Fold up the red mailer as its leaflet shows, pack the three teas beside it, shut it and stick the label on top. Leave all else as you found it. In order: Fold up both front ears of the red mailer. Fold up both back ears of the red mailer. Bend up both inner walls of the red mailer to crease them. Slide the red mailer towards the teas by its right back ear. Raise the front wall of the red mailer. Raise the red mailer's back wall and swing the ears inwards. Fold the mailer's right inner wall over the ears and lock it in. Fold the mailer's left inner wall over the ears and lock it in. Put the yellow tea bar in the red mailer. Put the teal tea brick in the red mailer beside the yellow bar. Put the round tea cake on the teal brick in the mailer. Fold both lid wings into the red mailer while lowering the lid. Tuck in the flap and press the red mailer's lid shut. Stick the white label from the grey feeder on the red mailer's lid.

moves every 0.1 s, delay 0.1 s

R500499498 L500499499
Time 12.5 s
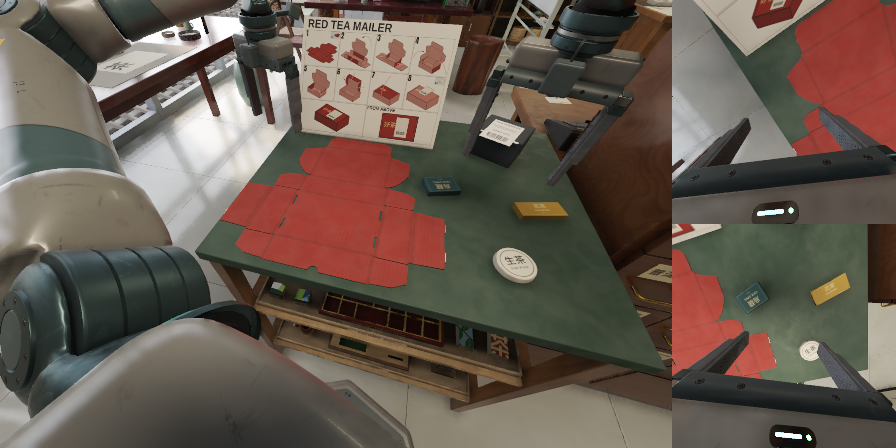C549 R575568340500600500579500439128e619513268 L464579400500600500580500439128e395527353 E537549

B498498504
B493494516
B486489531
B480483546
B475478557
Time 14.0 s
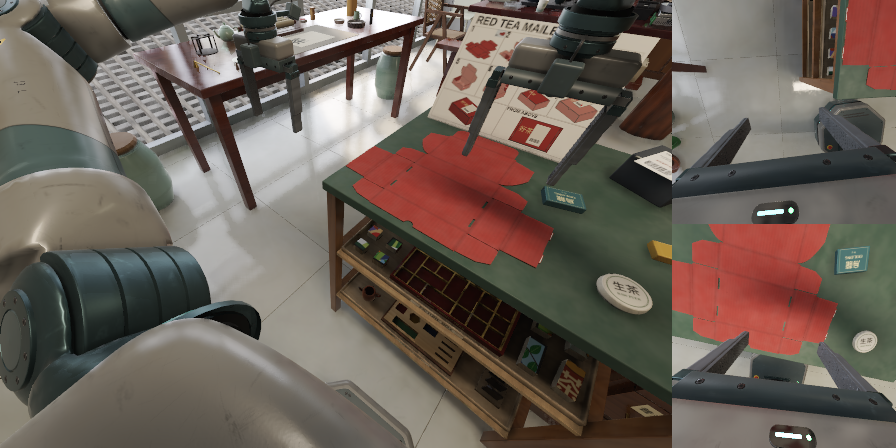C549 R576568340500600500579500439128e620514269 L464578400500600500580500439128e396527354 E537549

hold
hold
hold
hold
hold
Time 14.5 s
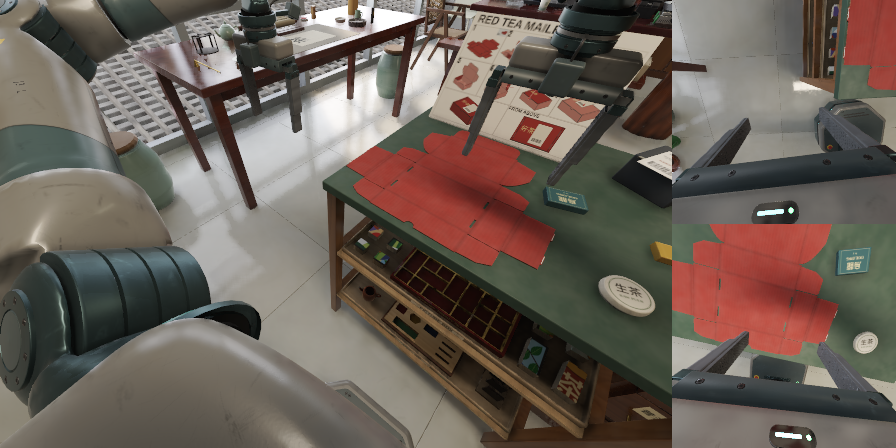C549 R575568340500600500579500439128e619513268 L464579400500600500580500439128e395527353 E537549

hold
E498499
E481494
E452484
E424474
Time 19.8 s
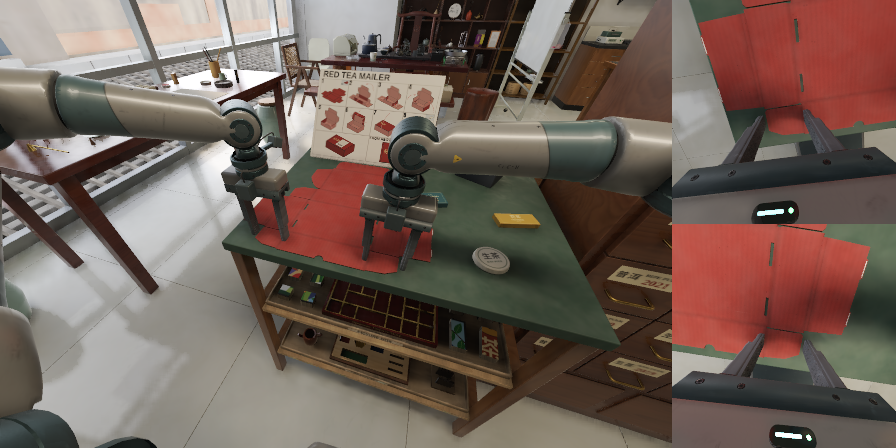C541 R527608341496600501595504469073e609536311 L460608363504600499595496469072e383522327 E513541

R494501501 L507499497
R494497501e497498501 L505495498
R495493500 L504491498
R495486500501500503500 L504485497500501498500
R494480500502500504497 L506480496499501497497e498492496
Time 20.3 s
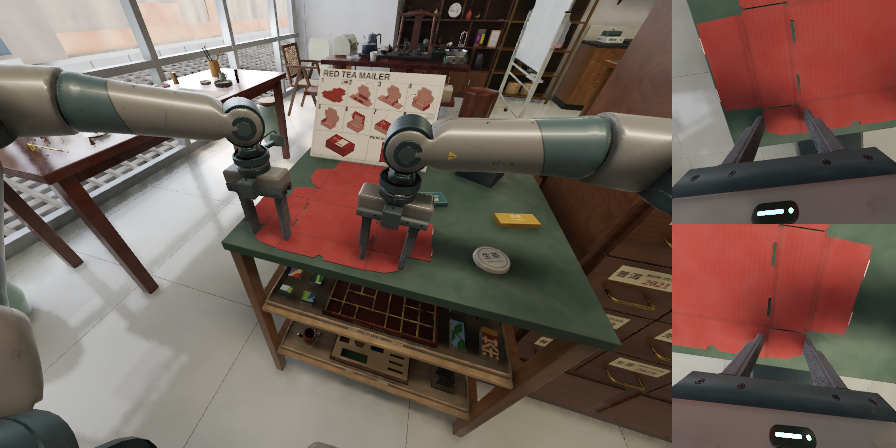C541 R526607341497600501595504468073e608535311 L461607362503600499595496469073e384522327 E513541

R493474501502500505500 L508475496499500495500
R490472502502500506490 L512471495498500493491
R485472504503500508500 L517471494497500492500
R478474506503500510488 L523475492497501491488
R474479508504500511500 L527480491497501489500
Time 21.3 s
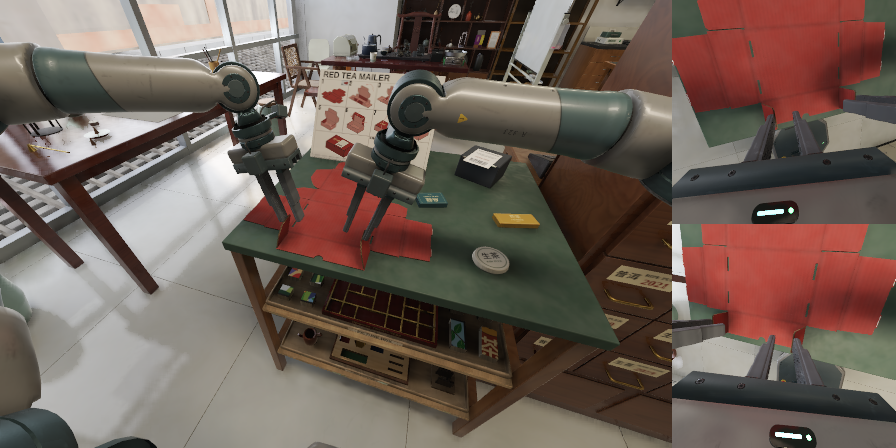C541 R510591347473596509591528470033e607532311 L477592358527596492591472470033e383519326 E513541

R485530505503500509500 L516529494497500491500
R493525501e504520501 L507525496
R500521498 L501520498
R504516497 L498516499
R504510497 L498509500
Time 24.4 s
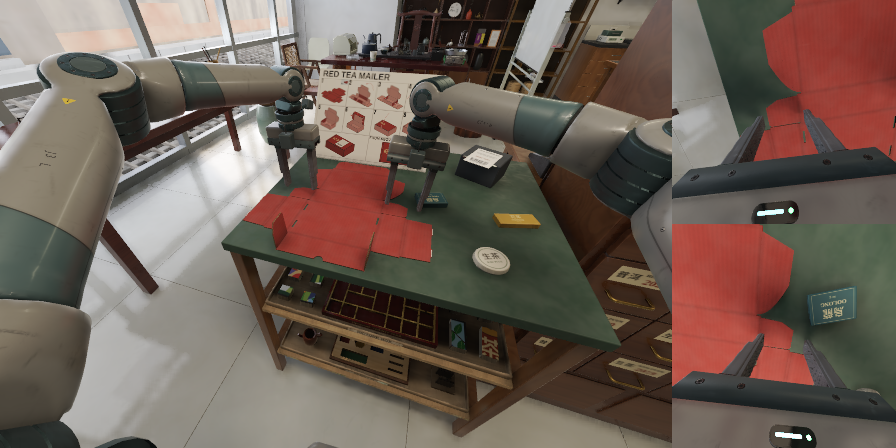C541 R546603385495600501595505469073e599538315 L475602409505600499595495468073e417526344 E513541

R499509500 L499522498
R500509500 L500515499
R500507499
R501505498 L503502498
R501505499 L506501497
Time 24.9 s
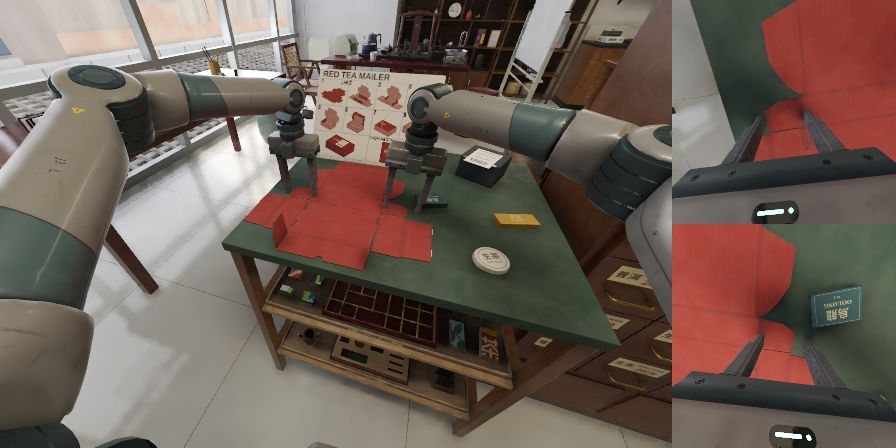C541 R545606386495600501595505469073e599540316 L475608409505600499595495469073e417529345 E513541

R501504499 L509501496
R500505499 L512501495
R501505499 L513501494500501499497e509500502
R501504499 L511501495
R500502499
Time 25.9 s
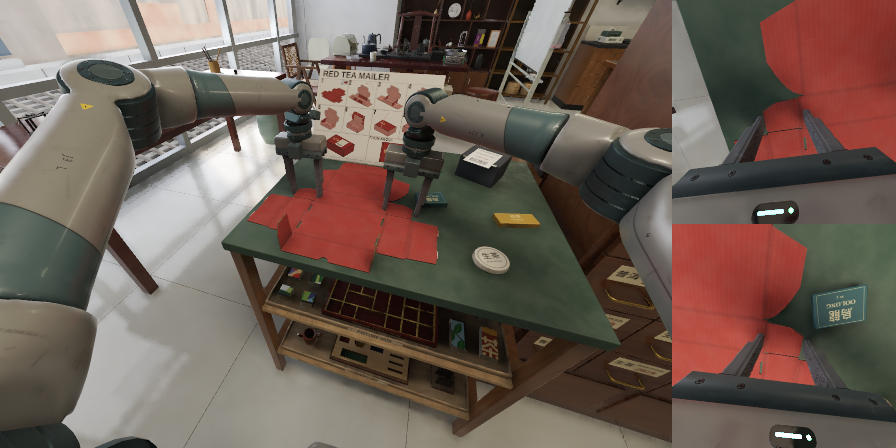C541 R544608386496600501595504468073e598541317 L479608407504600499595496470071e420528345 E513541

R496493500 L504492497
R495486500501499503500 L505486497499500497500
R494479500501500503496 L506479496
R492474500502500505500 L508474496499500495500
R489472501502500506491 L511471495499501494490
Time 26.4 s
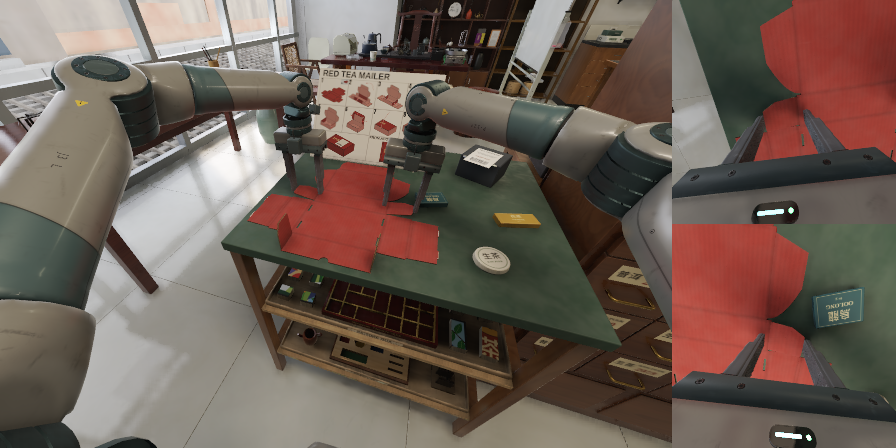C541 R544604386495600502595505469071e598539316 L480604407505600498595495470072e420527344 E513541

R484472503502499508500 L516471494498501492500
R477474505503499509488 L523473492497501491486e506495500
R473479507503500511500 L528480490496500490500e507499501
R469489509504500512489 L532489489496500489490e506503502
R468498509504500514500 L533498489496500487500
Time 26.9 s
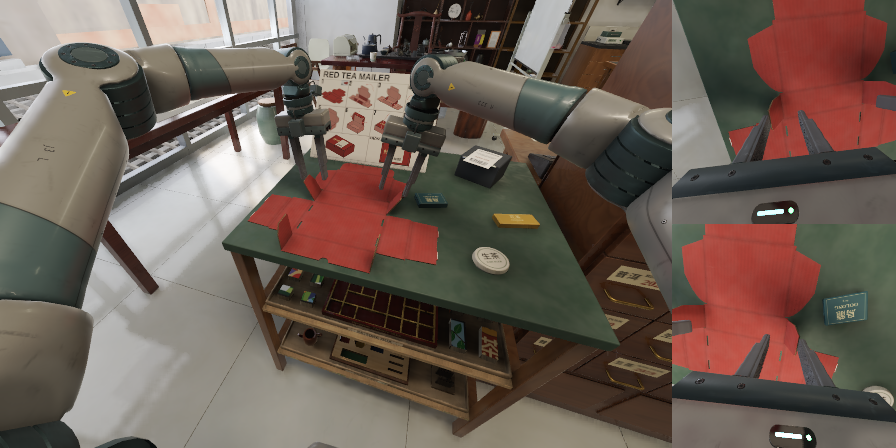C541 R537592389484599505594517469042e597535316 L487592405515599495594484470043e420523344 E513541

R468508509504500514492 L532508489495500486491
R470519508504500514500 L529519491495500486500
R475527507503500512497 L524527492496500488497
R484531504502500508500 L516529495498500491500
R493525501 L508524495499500495500
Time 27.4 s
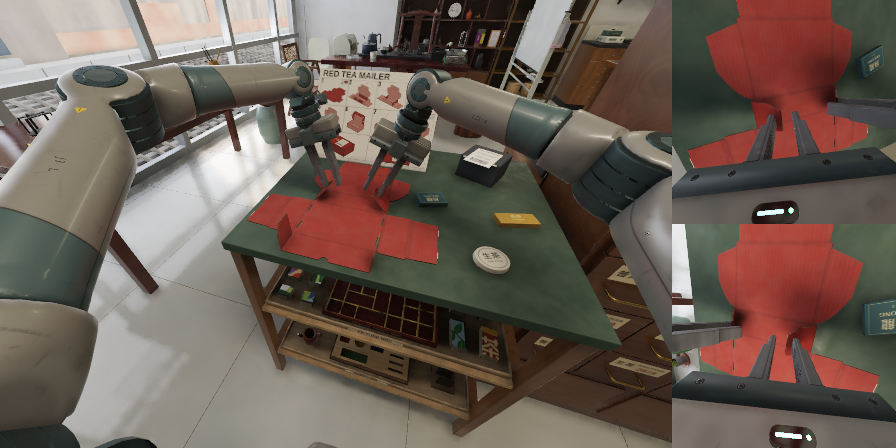C541 R524597393467594511589535471030e597542317 L499597401533594489589465471030e420530345 E513541

R500520497501500502500 L500519497e499513503
R503516497 L497516499e501509502
R504510498 L497510500
R503503498 L498503500
R506491497500500499500 L494491501500500501500
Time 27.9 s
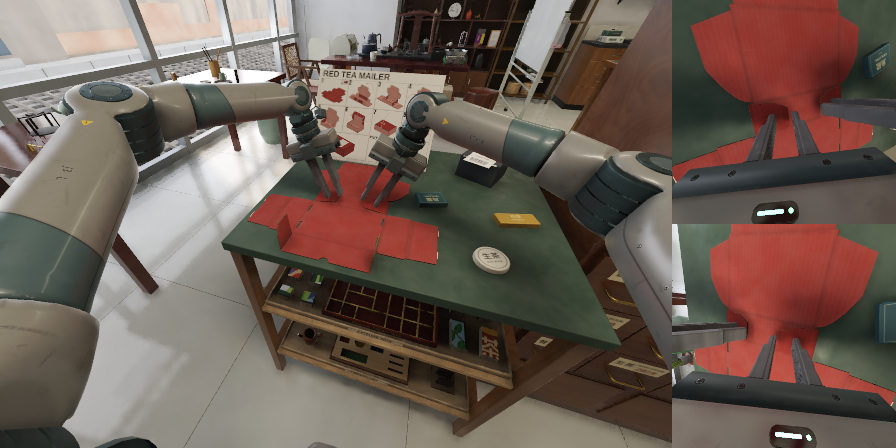C541 R524604393464593512588538471029e599549317 L500605400536593488588462471030e417535346 E513541

R512481496499500497509 L489481503501500503509
R519476493498500494500e500479498 L482476505502500507500
R524479489497500490511e497476499 L476479504504500511511
R524487477496500485500 L469487495505500515500
R521495465495500483511 L464494484506500517511
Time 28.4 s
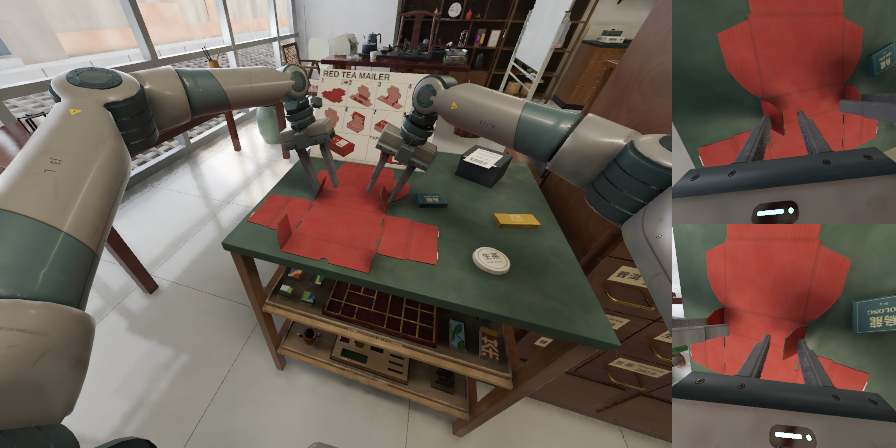C541 R531598390472595509591530470050e600543315 L493598402528596491591471471050e417530345 E513541

R516499454495499484500 L461498472505500515500
R514500449496499488496 L459500466504501512496e470483484
R524501452497498491500 L453501474503501509500e467489484
R537502458497498493486 L447502486502502508486e469494485
R548503463497498493500 L443502496501502507500e471499487
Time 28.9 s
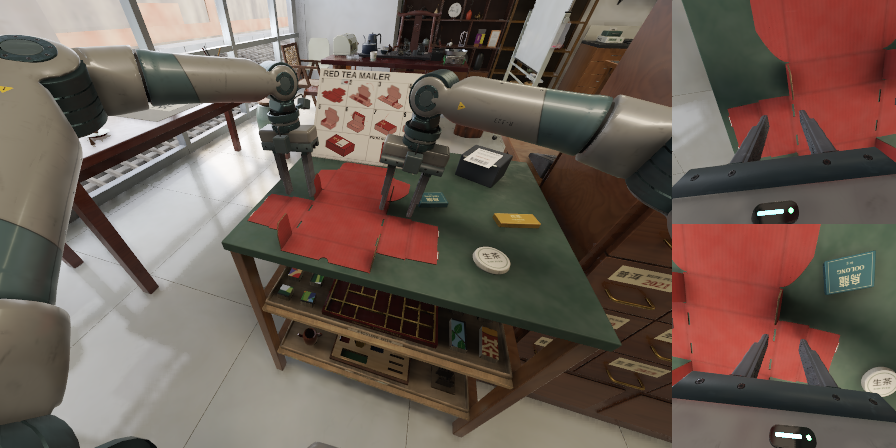C541 R539598371491600504595509471044e606535312 L475598392509600498594491468044e406521339 E513541

R551503466497498493486 L442502501501503507486
R551503466497498493500 L441503502502503507500
R548505468497498494484e531498478 L443505502502503507484
R539510475497498495500 L455510502502502506500
R526514484 L470513502
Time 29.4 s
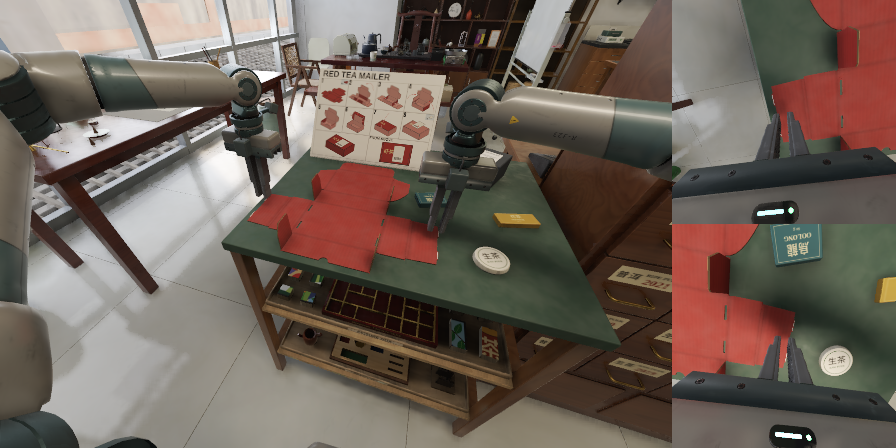C541 R560600357501600500596499473013e622534301 L449600393499600501593501464013e392522332 E513541

R514511492 L486511501
hold
L499500499
R500500498500500500487 L500498498500500500487
hold
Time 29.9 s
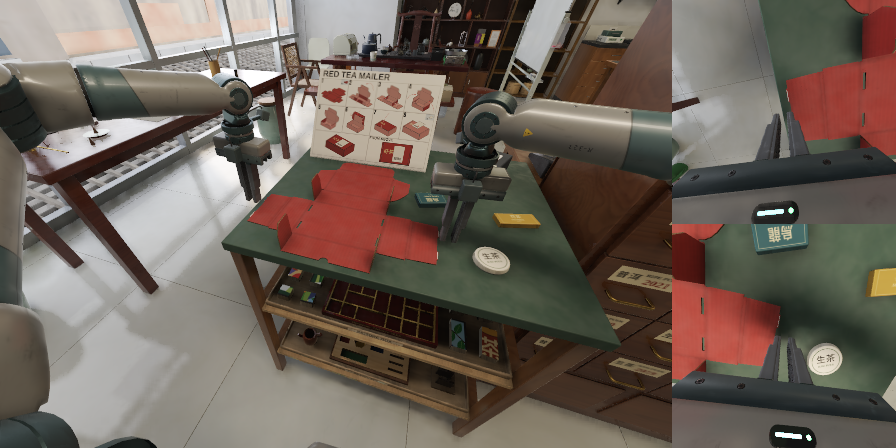C541 R565603354503600499597497474012e627535298 L443603393497600501593504464013e388524331 E513541

R500500499
hold
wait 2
R499508498 L500508499
R498516496501501499500 L500517500e503507504
R498518496 L500519500e504507505
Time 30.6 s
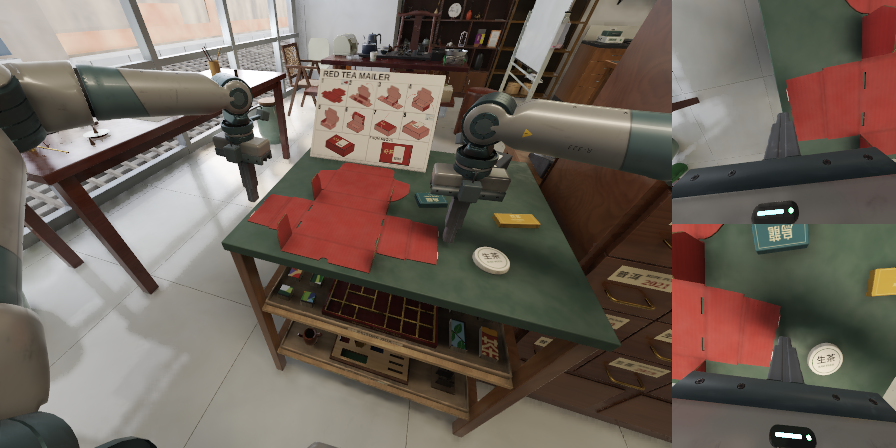C541 R565604354503600499597497474000e627535298 L443603393497600501593503464000e388524331 E513541

R499512498 L501513500
R499505499
R498501500 L503500498
R495500500 L505500497
R493500501 L507500497
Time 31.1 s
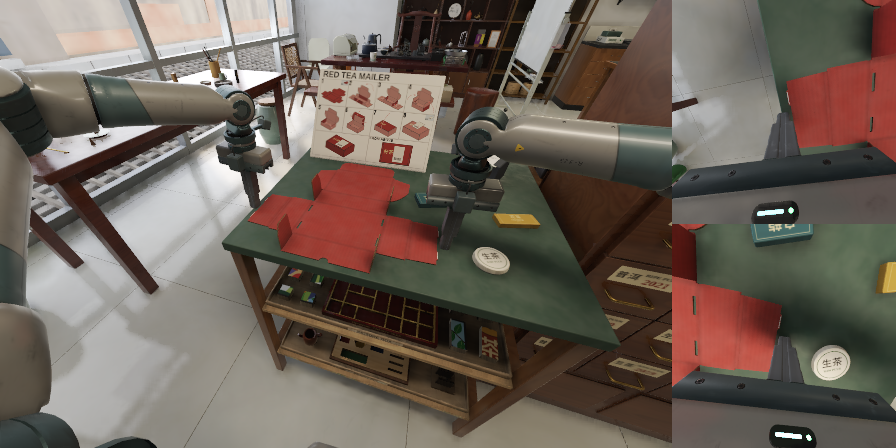C541 R565609353504600500596496473000e627538299 L443609394497600501593504464000e388526332 E513541

R494500501 L506500497
L505499498
R499498500500500501500 L503498498
R499496500501500501500 L503496498501501499500
R499495500507500499500 L503495498506501497500
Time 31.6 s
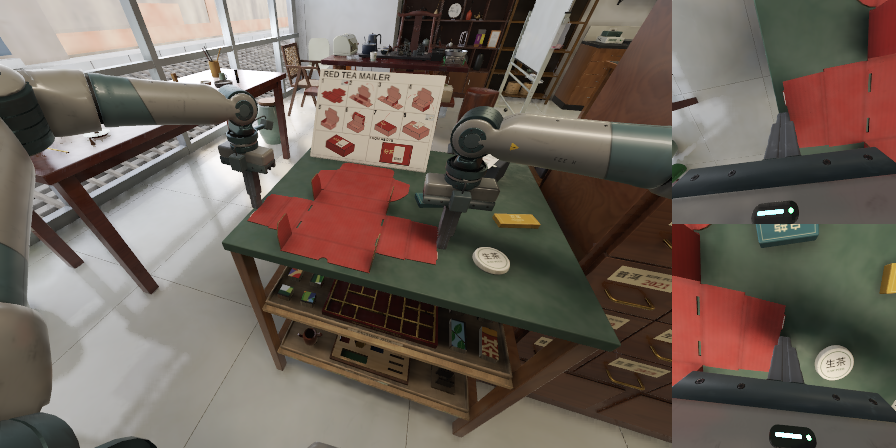C541 R563609354504600499596496473000e626537300 L445609393496600501593504464000e389525332 E513541

R499494499513500496500 L503493498513501495500
R498494499518500495500 L502494498517500494500
R498494499518500495500 L503494498518500493500
R498494500513503497500 L503493498513497494500
R498492500508506500500 L504491498506494495500
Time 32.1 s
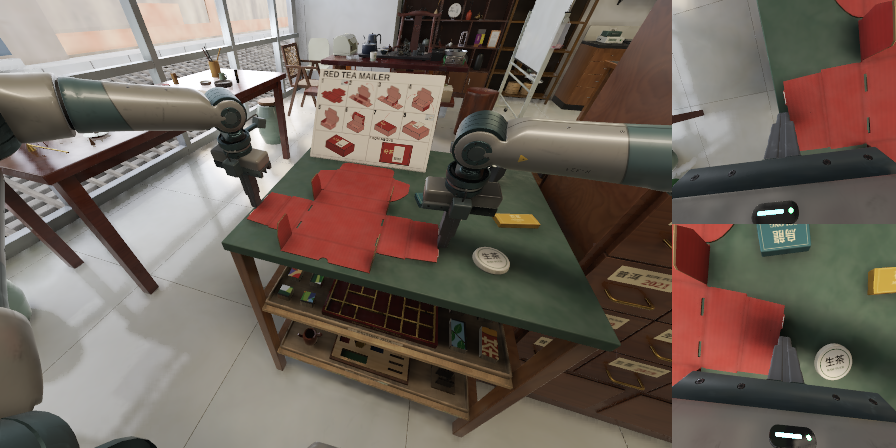C541 R563607354510598516596495472000e628535297 L445607393501598518594505465000e380526326 E513541

R497487500504506503500 L505487498501495496500e499494497
R495482500 L507482497
R493476501501500504500 L509476496499500497500
R490472502501499503500 L511471495499500496500
R486469504502499504500e494485500 L515468494499501495500
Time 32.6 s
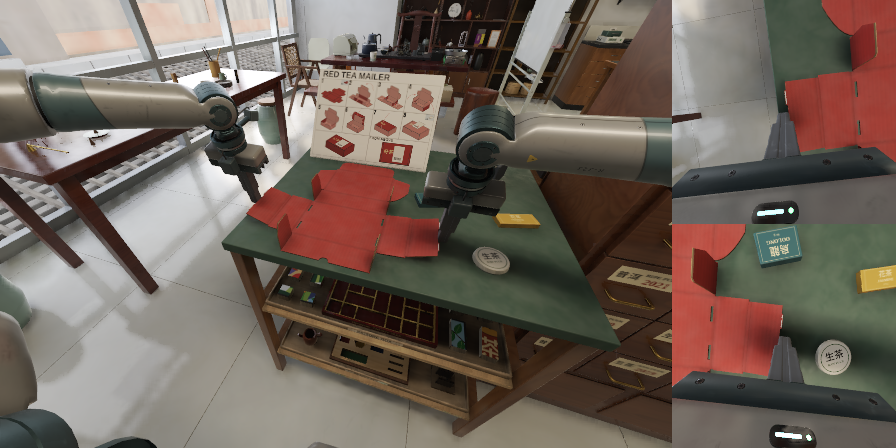C541 R562602354510597522594498466000e628532296 L446602393505597523595502470000e378524323 E513541

R481468505502499505500 L519468493499501495500
R478470507503498507500 L524469492498502494500
R475472508503498508500 L527472491498502492500
R472476509503498509500 L530475490498502491500e507494503
R472480509503498508500 L529480490498502492500e507494503
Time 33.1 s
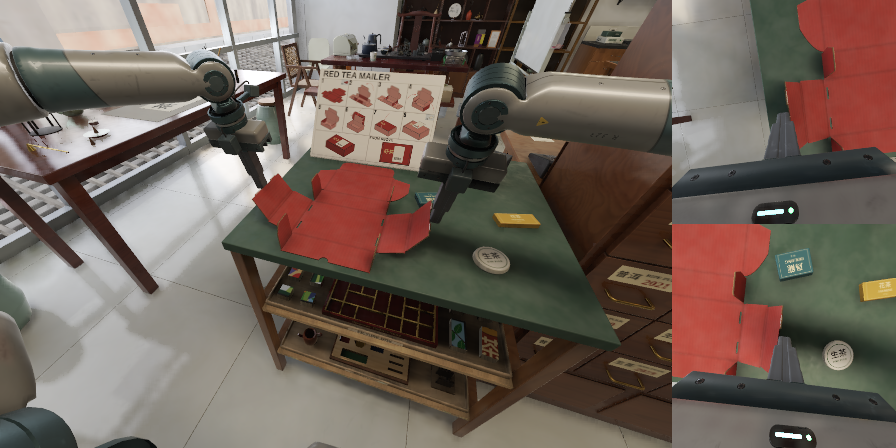C541 R554589357502597525595506468000e626526297 L454589390513597521595494469000e379520323 E513541

R479487506502498506500 L521487492498501494500
R491493502500499503500 L510493496498501497500
R505495497496500502500 L496495501496500501500
R516494493493500501500 L486494504493500504500
R522491491490500501500 L480490506491499506500
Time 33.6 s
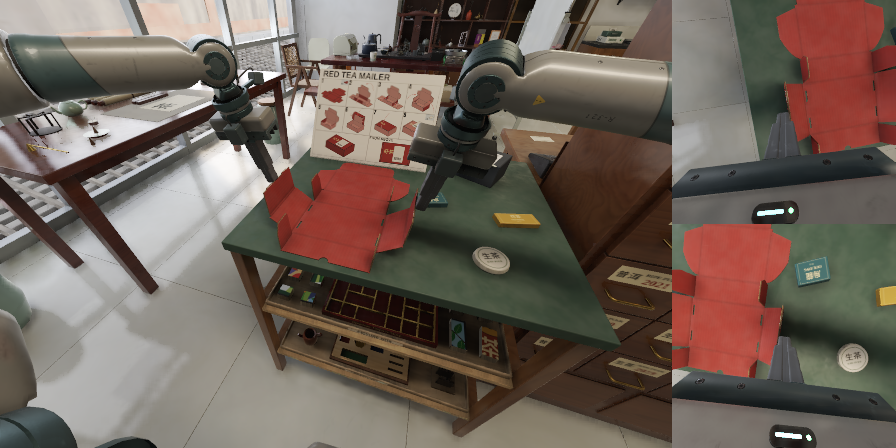C541 R547584359495597526594513470000e624525298 L461584388520596517594486467000e381518323 E513541

R523488491489500501500 L479487505491500506500
R518484493488501500500 L483484504491500507500
R510483497488501499500 L489483499491500508500
R494485513489499498500 L500485484493500509500e520484506
R479490530491498497526 L508489466495501508521e511483499
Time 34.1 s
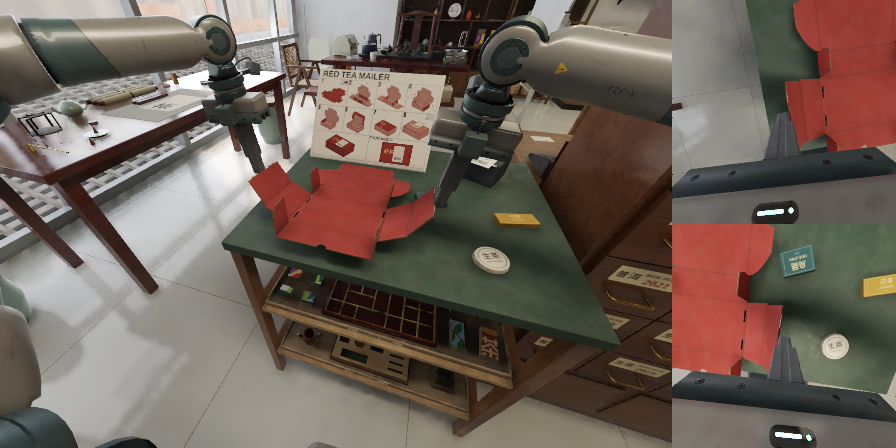C541 R555578356494599509594509467000e624524297 L453579390511599504595491469000e387515326 E513541

R461497536494498497500 L513494454498501506500e502485493
R449502533496499497537 L514498449499501504516e496489491
R443505528498500498500 L515502449500501503500e494492491
R442506527499500499520 L515504448500500502508e495493492
R442508526499500499500 L516506449500500502500
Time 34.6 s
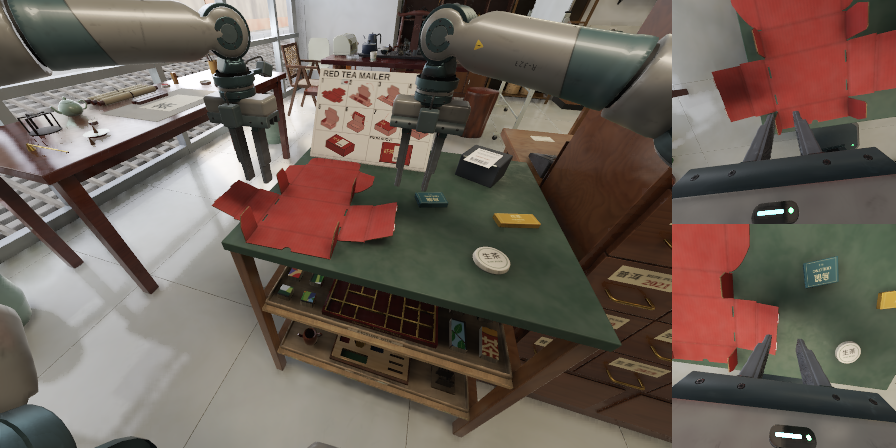C541 R539577369497600498595502468046e601522311 L457577373502600500595499468034e387509323 E513541

R442510525499500499520 L516508449500500501489
R447519523499500499500 L517512451
R454530520499500500519 L516517454499500500478
R471545513 L515527465e503503505
R486554507501500500510 L512536477499500500491
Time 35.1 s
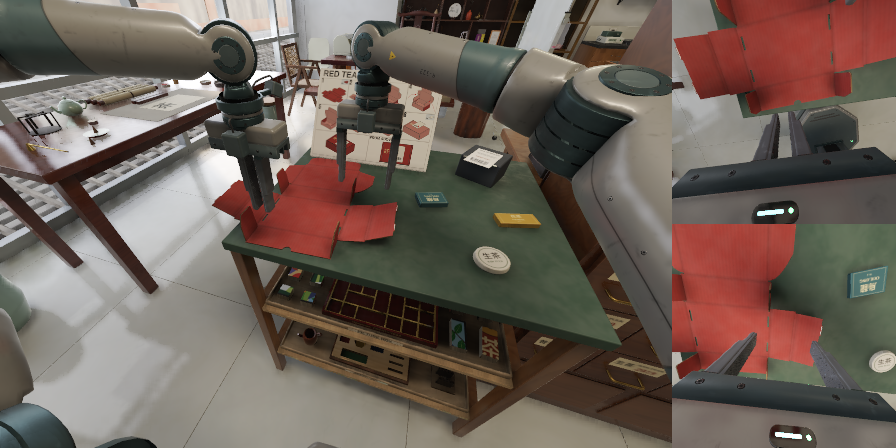C541 R516583380499600495595500469105e572527320 L464581352499600501595501468009e386507321 E513541

R497551502 L507537489
R500539500501500500505 L504530496
R500521499 L501517499500500499500
R500509498
hold
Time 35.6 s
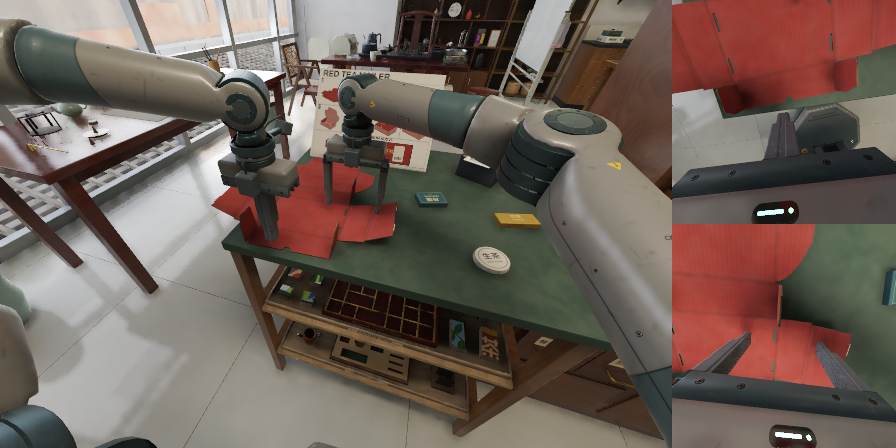C541 R512603382499600495595499469120e570538322 L467595346499600500595501468000e387511324 E513541

hold
R501499499
hold
hold
R500496507502498500500 L501499498
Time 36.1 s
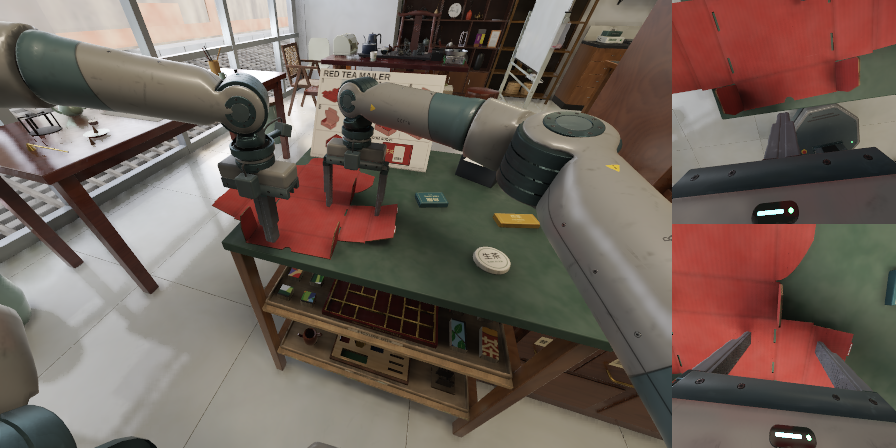C541 R512603382499600495595499468120e570538323 L467595346500600500595500468000e387511324 E513541

R500494517504497500487 L500498497
R500494526504496500500 L500498496
R500496530504496499475 L499497495
R502499529 L500497494
R503502527502499499474 L500497494
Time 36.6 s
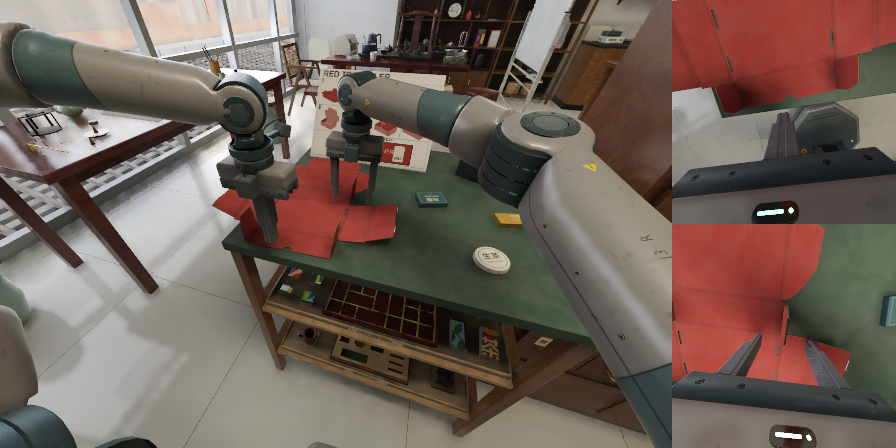C541 R512602392499600499596500473082e564538323 L467595345500600500595500468000e386511324 E513541

R504503521 L500497495
R503502514501500500500
R502501507
hold
R501499499
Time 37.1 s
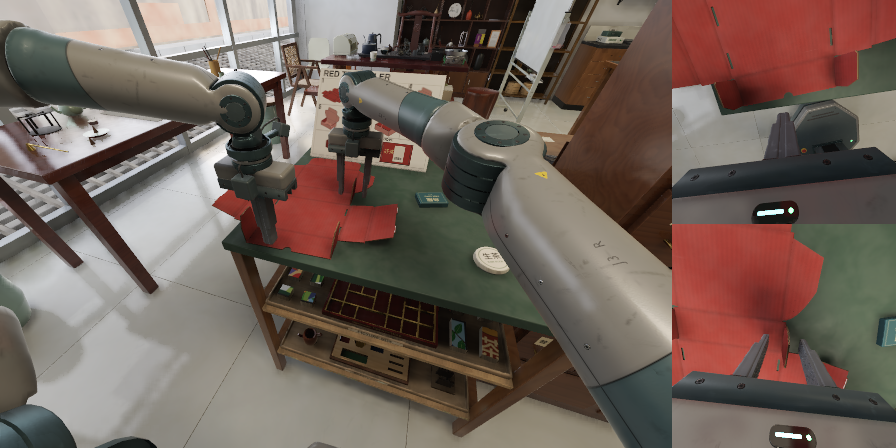C541 R513603400500600500596500473055e551541323 L466594344500600500595500468000e386511323 E513541

R501499498500500500489
hold
hold
hold
R501499498501500500476
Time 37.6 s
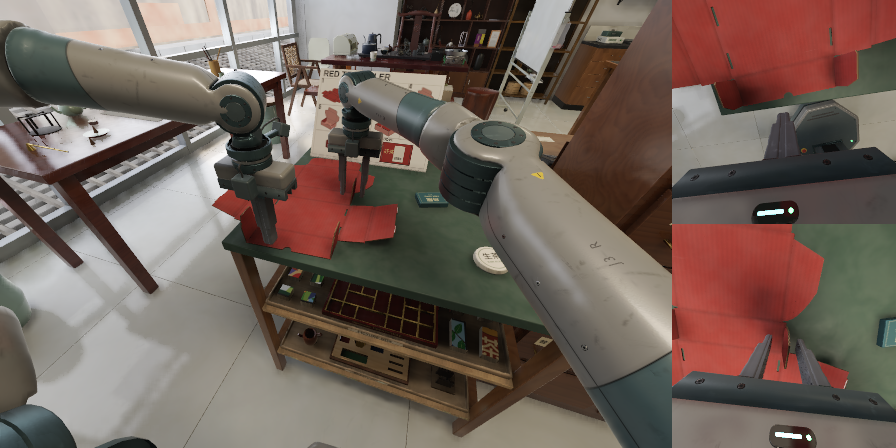C541 R513603400500600500596500473044e550541323 L466594344500600500595500468000e386511323 E513541

hold
R502499498
hold
hold
hold
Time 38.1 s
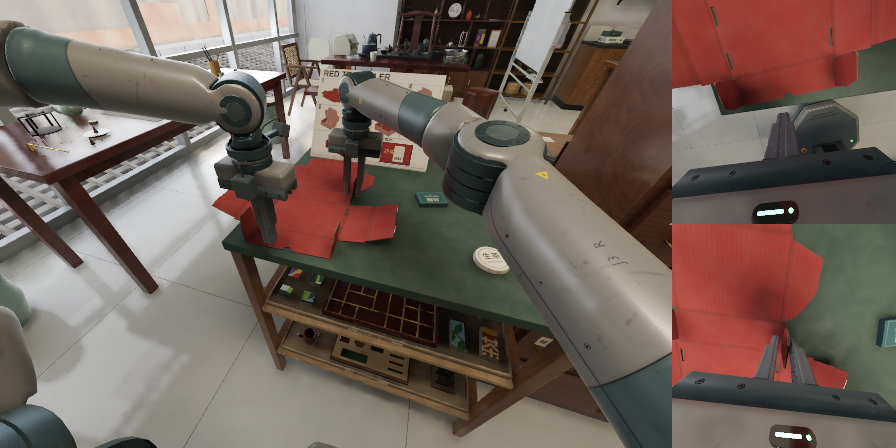C541 R513603400500600500596500473020e551541323 L466594344500600500595500468000e386511323 E513541

R500499498500500500480
hold
hold
hold
R504499497
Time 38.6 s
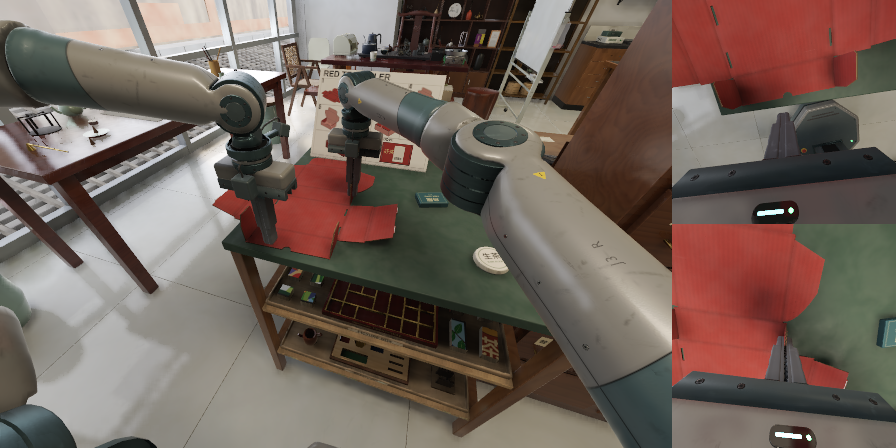C541 R513603400500600500596500474002e551541323 L466594344500600500595500468000e386511323 E513541

R509499495
R517499492500501500500
R523499489
R527499487500502501500
R528499486
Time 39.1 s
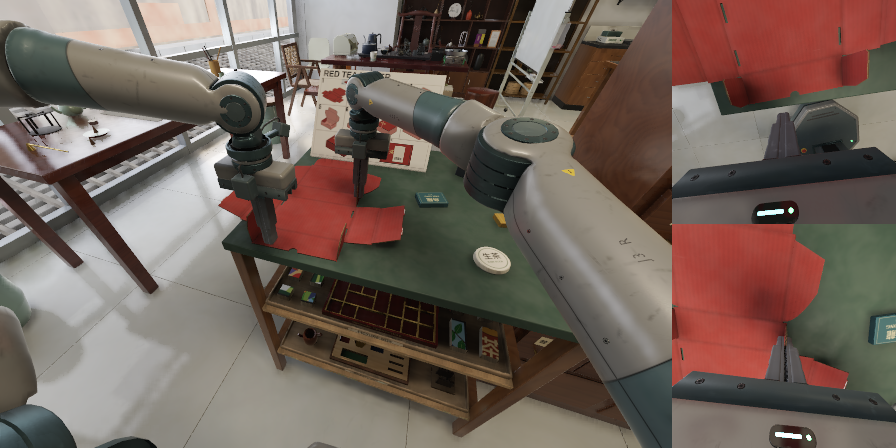C541 R518603398500600501596500473002e559540323 L466594344500600500595500468000e386511323 E513541

R529499486499502500500
R529499486499502500500e532496496
R528499487
R528499487500502500500
R525499488
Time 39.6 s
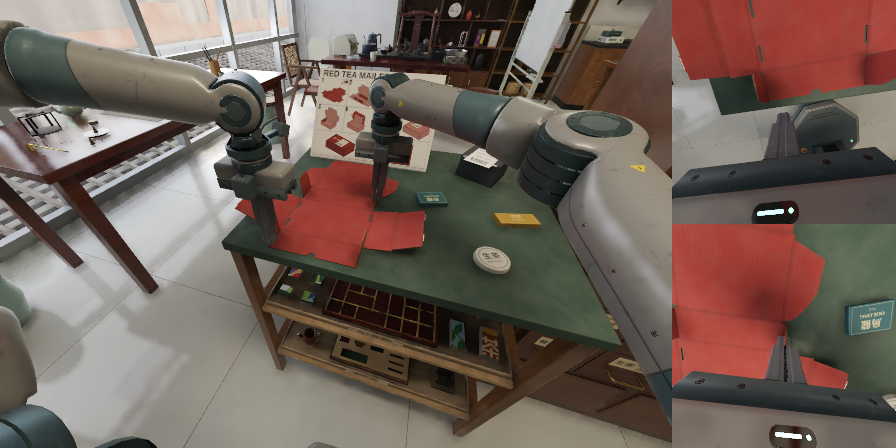C541 R530603392500600501595500470002e577538322 L466594344500600500595500468000e386511323 E513541

R521500490
R514500493
R508500496499501500500
hold
hold
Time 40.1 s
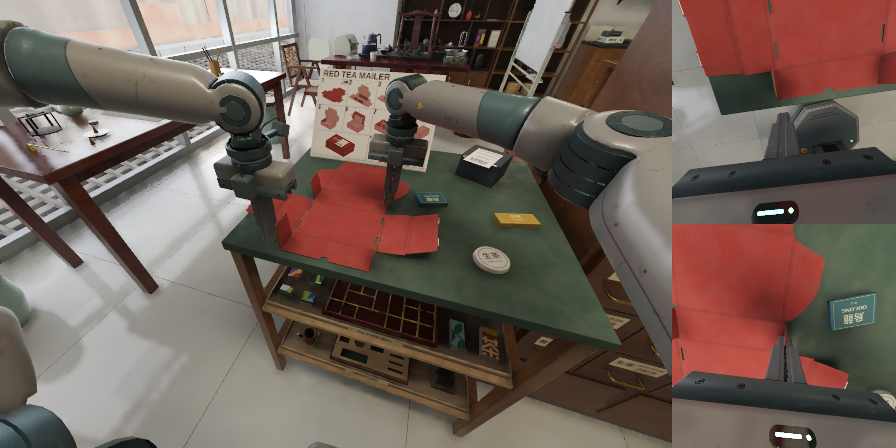C541 R537603390500600500595500468002e587537320 L466594344500600500595500468000e386511323 E513541

R501500498500500500526
hold
hold
hold
R498498493
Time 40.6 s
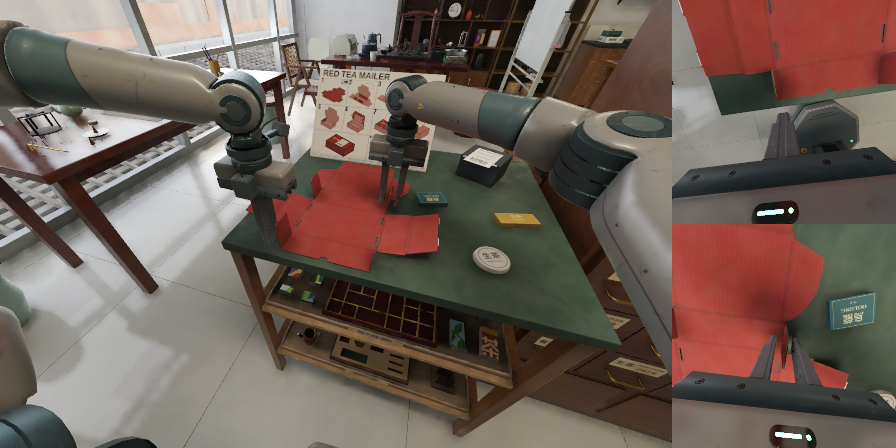C541 R537603389500600500595500468028e587537319 L466594344500600500595500468000e386511323 E513541

R495498482
R488497470 L501500500
R480497459 L501500501
R470498465499500500509 L501500503
R461499485498500501500 L501500503
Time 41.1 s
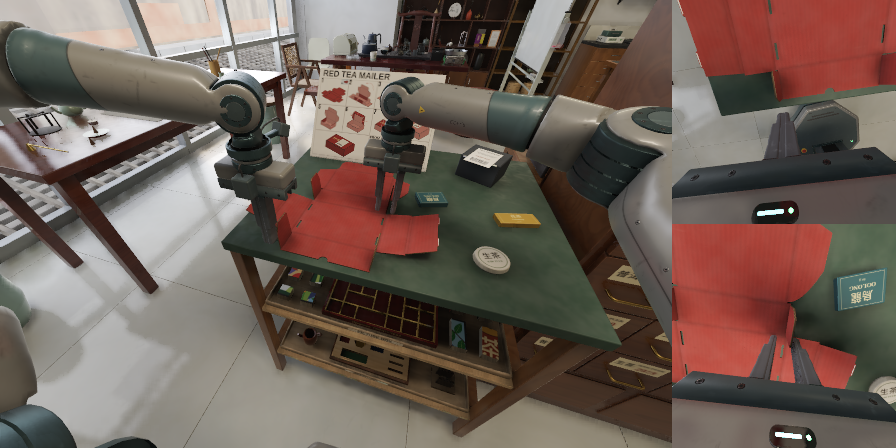C541 R532603379500600501595500468029e591536318 L466595344500600500595500468000e386511323 E513541

R457500505497500501532 L501501503
R458501514496500501500 L501501503
R465501513497500501538 L501501503
R473500510498500502500
R483499506499500501521
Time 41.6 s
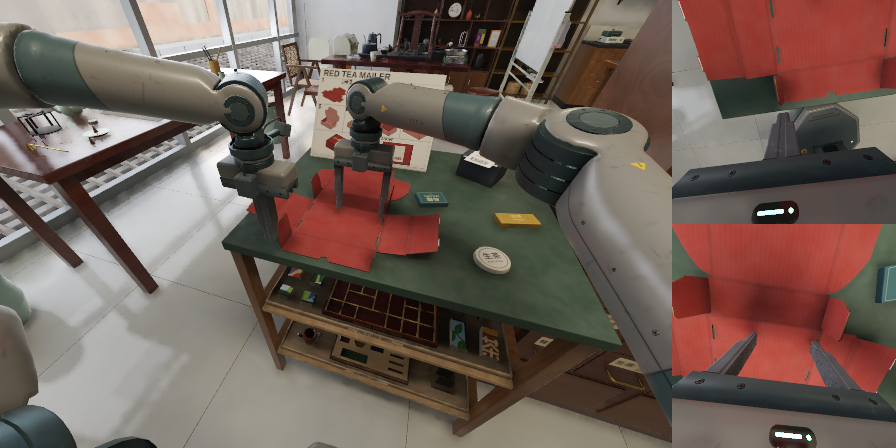C541 R515603381499600496595500468104e576537321 L467595346500600500595500468000e387511324 E513541

L502499499
hold
hold
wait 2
R501506499 L499507500
R501514499 L499514501e501506504
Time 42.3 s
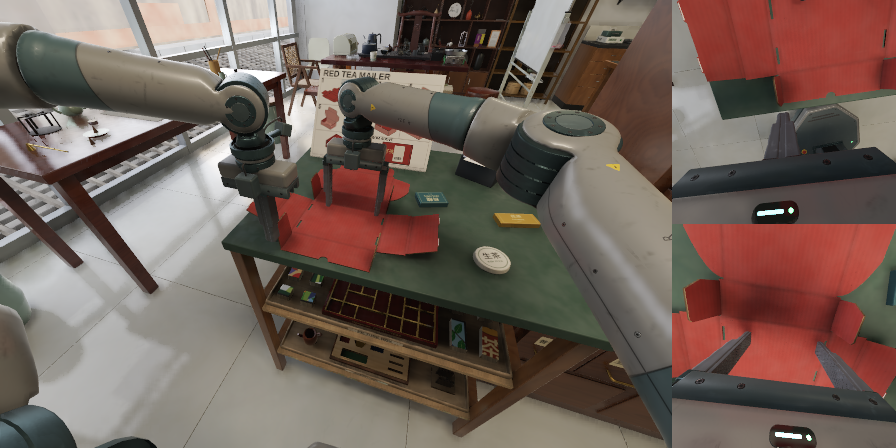C541 R512603383498600495595500468120e570538323 L467595346500600500595500468000e387511324 E513541

R501521499 L500516502e503507506
R501521499 L501511503e503504505
R501514499 L502504504
R501502498 L500495497
hold
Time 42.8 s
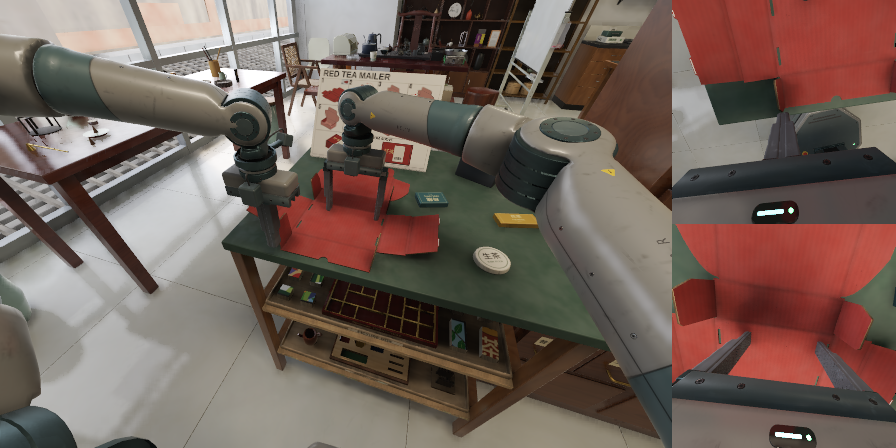C541 R512607383498600495595500468120e571540323 L467601348500600500595500468000e387514325 E513541

hold
R500499499
hold
hold
R500500499 L501500499
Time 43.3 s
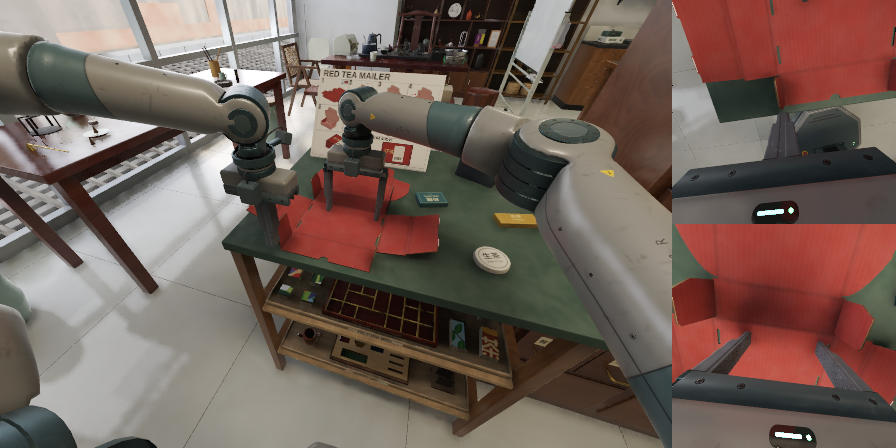C541 R512608383498600495595500468120e571540323 L466599347500600500595500468000e387513325 E513541

R500502498 L502501499
R500505498 L502503500
R501508498 L502503502
R501510498 L503501506
R501512498 L504496508499500499500
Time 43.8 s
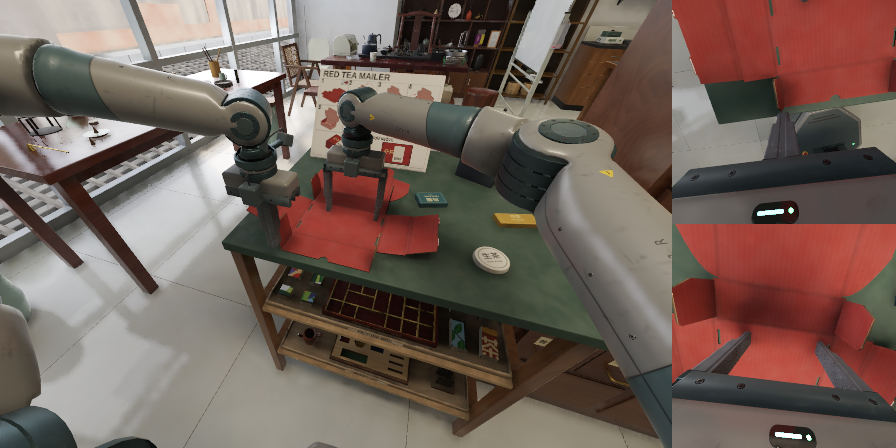C541 R512608383499600496595500468120e571540323 L467600348500600500595500468000e387514326 E513541

L505491509499500497500
R501513498 L505487510499500496500
L505486512499500495500
L507485515499500495500
L508486518499500495500
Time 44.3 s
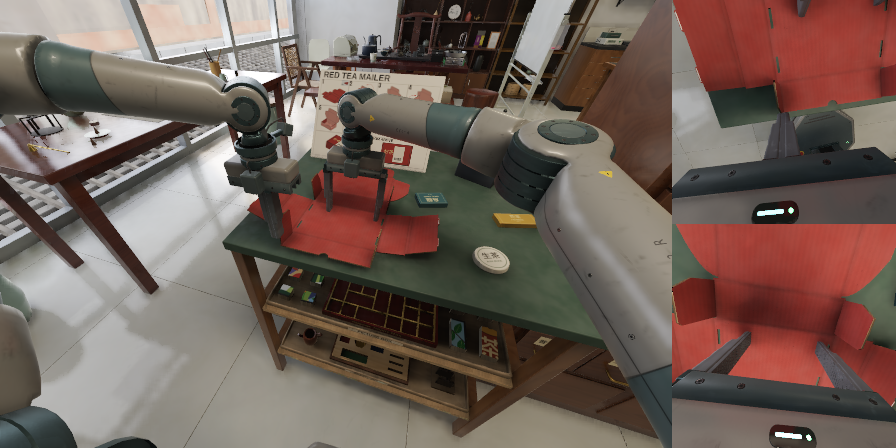C541 R512608384499600497595500468120e571541324 L469596352505600498595495468000e387514327 E513541

R500513498 L509488520499500495500
L510490522499500494500
L510494523499500494500
L510497524499500494500e504505505
L509500523499500494500
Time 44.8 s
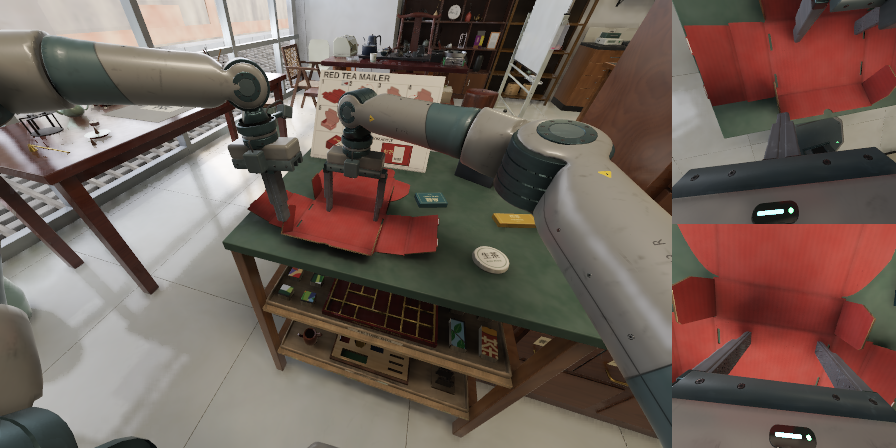C541 R512608384499600497595500468119e570541324 L472591360512599495594487469000e388516328 E513541

L509503524499500494500
L509506523499500494500
L508509522
L507511519500500497500
L505512516
